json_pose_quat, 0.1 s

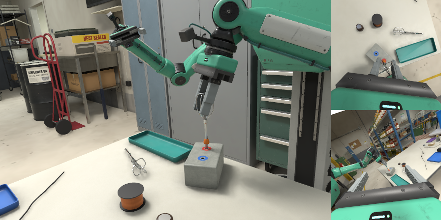R 618 -345 331, 31 95 -7, 91 -31 -27, 110. L 690 108 161, 34 -13 -93, -36 -93 0, 30. Camera 1069 521 329, -53 -79 -29, -81 58 -9
{"right": {"position": [0.618, -0.345, 0.331], "rotation": [0.475, -0.645, -0.345, -0.490], "gripper": 0.110}, "left": {"position": [0.690, 0.108, 0.161], "rotation": [0.032, 0.966, -0.178, 0.183], "gripper": 0.030}}

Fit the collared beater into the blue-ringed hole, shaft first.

{"right": {"position": [0.619, -0.345, 0.331], "rotation": [0.474, -0.645, -0.345, -0.490]}, "left": {"position": [0.690, 0.108, 0.175], "rotation": [0.032, 0.967, -0.178, 0.181], "gripper": 0.001}}
